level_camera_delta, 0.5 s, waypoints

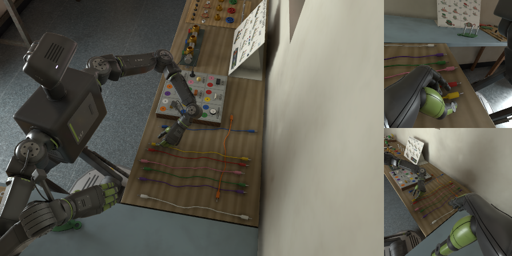R -277 869 382, -16 87 47, 94 -1 34, 96, tips 15 -12 123, 21 106 124, 4 106 125, -13 107 122, -28 104 102. L -128 1212 802, -70 71 13, 18 0 98, 14, tips 15 -27 124, 15 -67 125, 7 -43 74, -10 -40 66, -22 -40 59. Base. Camera 1247, 2 81 59, 100 -2 0

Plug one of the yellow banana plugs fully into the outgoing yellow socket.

R500500500t500500500 L485523495500499500500t500500500i500500500m500500500l500500500 B500500500
